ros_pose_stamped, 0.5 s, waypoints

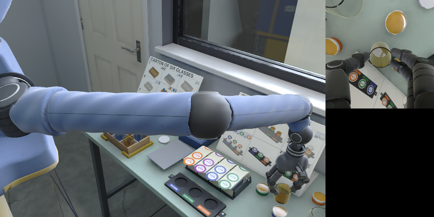R 866 -681 66, 0 0 -100, -82 57 0, 47, tips 0 -35 176, 15 35 178, -15 35 178. Base. Camera 37 -1097 931, 46 71 -53, 84 -55 -1
pose: {position: {x: 0.8658, y: -0.6810, z: 0.0659}, orientation: {x: -0.462, y: 0.887, z: -0.002, w: 0.002}}
gripper: {position: 0.0475}
thumb: {thumb_x: 0.0000, thumb_y: -0.0353, thumb_z: 0.1764}
index: {index_x: 0.0152, index_y: 0.0346, index_z: 0.1777}
middle: {middle_x: -0.0152, middle_y: 0.0348, middle_z: 0.1779}
base: {forward: 0.0000, left: 0.0000, turn_left: 0.000}

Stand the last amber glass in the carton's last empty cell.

pose: {position: {x: 0.8621, y: -0.6735, z: 0.1346}, orientation: {x: -0.462, y: 0.887, z: -0.002, w: 0.002}}
gripper: {position: 0.0325}
thumb: {thumb_x: 0.0000, thumb_y: -0.0257, thumb_z: 0.1740}
index: {index_x: 0.0152, index_y: 0.0274, index_z: 0.1765}
middle: {middle_x: -0.0152, middle_y: 0.0278, middle_z: 0.1763}
base: {forward: 0.0001, left: -0.0001, turn_left: 0.000}
